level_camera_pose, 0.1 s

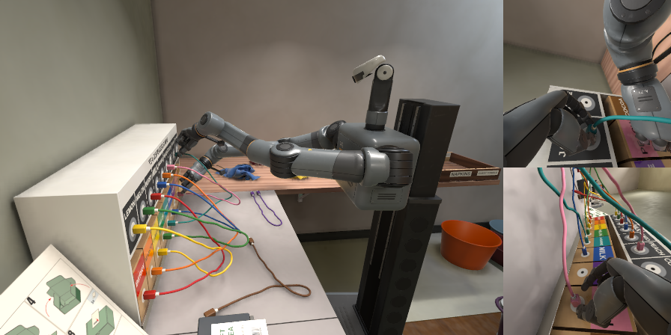R -297 477 1075, -71 70 -10, -5 -19 -98, 13, tips 16 26 123, 25 67 125, 6 44 75, -13 40 66. L -301 309 1074, -65 75 -10, 35 18 -92, 1, tips 16 -34 123, 25 -58 124, 6 -45 64, -14 -43 56. Base. Camera 567, 0 33 94, 100 -1 0
R426619519429570490495481402013t500500500i500500500m500500500r500500500 L425577519435575490535518408001t500500500i500500500m500500500r500500500 B500500500

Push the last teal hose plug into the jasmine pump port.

R426620519429570490495481402013t500501500i501501500 L421578518434575495527518405000t504477491i498521490
